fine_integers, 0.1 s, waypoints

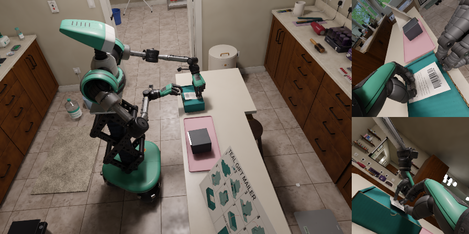R 460 3 993, 83 7 -56, 56 4 83, 14, tips 15 32 124, 24 61 126, 7 61 125, -10 40 66, -21 39 60. L 577 10 962, 1 0 -100, -24 97 0, 17, tips 15 -30 125, 23 -62 126, 6 -61 125, -10 -40 66, -21 -39 59. Base. Camera 449 -1315 2007, -2 73 -68, 100 -5 -8
46040,328,99288,15761,17068,9112,1411,1487,3188,12421,2352,6115,12553,680,6083,12545,-1007,4020,6572,-2103,3852,5966,57693,965,96200,-3837,31094,-47,1668,1458,-3010,12453,2349,-6237,12565,579,-6121,12523,-992,-4035,6578,-2148,-3916,5936,0,0,0

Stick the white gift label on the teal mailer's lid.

46206,266,99086,16116,17867,8468,1028,1456,3327,12417,2350,5848,12550,679,5818,12542,-1017,4033,6464,-2154,3870,5960,57762,1127,94882,-3879,31214,-64,1404,1454,-3317,12402,2355,-6292,12565,568,-6118,12565,-998,-4040,6520,-2098,-3928,5906,5,-77,0
